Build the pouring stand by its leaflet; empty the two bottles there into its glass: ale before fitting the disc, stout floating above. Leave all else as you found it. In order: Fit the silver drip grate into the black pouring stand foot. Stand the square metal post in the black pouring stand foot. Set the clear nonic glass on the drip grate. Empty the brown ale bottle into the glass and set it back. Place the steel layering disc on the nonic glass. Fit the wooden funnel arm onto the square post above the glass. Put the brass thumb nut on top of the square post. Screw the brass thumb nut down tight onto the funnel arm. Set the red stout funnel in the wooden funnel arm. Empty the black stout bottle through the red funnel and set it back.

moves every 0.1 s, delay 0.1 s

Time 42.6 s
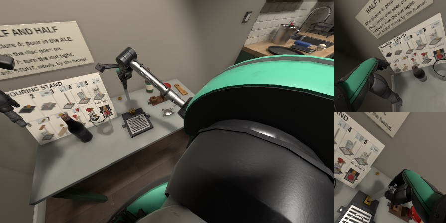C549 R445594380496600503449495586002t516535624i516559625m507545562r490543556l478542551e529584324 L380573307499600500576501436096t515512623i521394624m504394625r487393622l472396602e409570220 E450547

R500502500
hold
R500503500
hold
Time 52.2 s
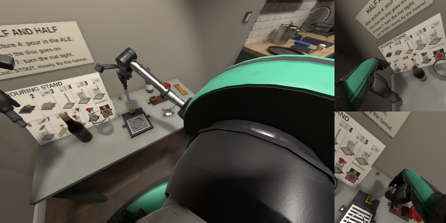C549 R445594379496600503449495586002t515534624i516558625m507545562r490543556l478542551e529584323 L380573307499600500576501436096t515512623i521394624m504394625r487393622l472396602e409570220 E450547

R501503500
R500501501
R499501502
R499501502
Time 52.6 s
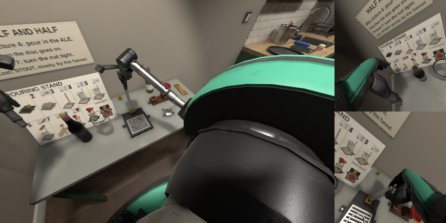C549 R445594379496600503449495586002t515534624i516559625m507545562r490543556l478542551e529585323 L380573307499600500576501436096t515512623i521394624m504394625r487393622l472396602e409570220 E450547

R501500502
R502500501
R501500500
R501499499
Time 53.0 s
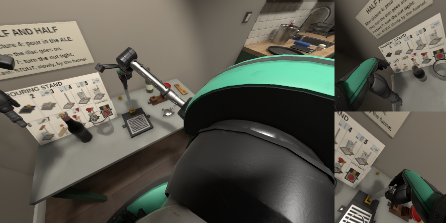C549 R445594380496600503449495586002t515534624i516559625m507545562r490543556l478542551e529584323 L380573307499600500576501436096t515512623i521394624m504394625r487393622l472396602e409570220 E450547

R500499499
R499500500
R499502500
hold
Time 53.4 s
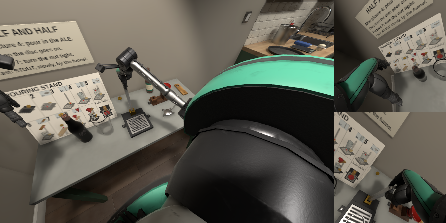C549 R445594379496600503449495586002t515534624i516559625m507545562r490543556l478542551e529584323 L380573307499600500576501436096t515512623i521394624m504394625r487393622l472396602e409570220 E450547

hold
R501503500
R500502500
R500501501
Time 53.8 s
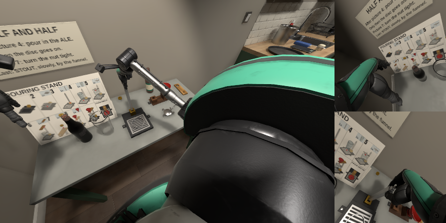C549 R445594380496600503449495586002t515534624i516558625m507545562r490543556l478542551e529585323 L380573307499600500576501436096t515512623i521394624m504394625r487393622l472396602e409570220 E450547

R500501500
R501501500
hold
hold
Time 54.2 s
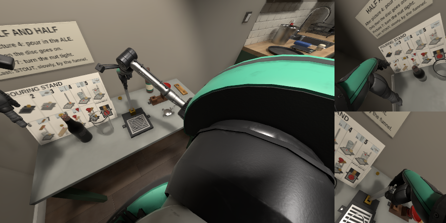C549 R445594380496600503449495586002t515534624i516558625m507545562r490543556l478542551e529584323 L380573307499600500576501436096t515512623i521394624m504394625r487393622l472396602e409570220 E450547

hold
R500500500
R500498500
hold
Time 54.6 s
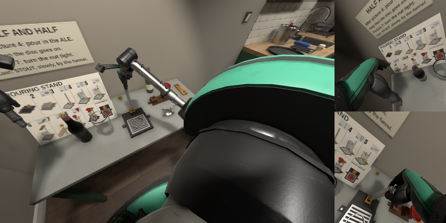C549 R445594380496600503449495586002t515534624i516558625m507545562r490543556l478542551e529584323 L380573307499600500576501436096t515512623i521394624m504394625r487393622l472396602e409570220 E450547

hold
hold
hold
hold
